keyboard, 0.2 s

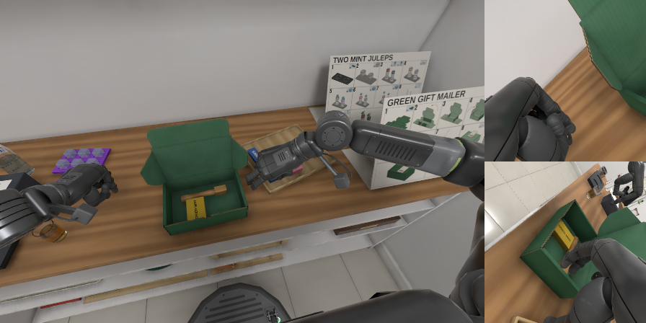R 73 462 318, -12 96 26, -94 -3 -33, 67, tips 15 6 124, 24 87 125, 7 88 126, -10 40 66, -22 39 60. L -331 444 273, 1 96 26, -5 26 -96, 0, tips 21 -44 80, 18 -48 124, 6 -44 74, -10 -40 66, -22 -39 60. Base. Head -12 48. Camera 1384, 1 77 64, 100 -1 0

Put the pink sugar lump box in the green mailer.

R> d32 f6 w27 k2 q2 l1 z5
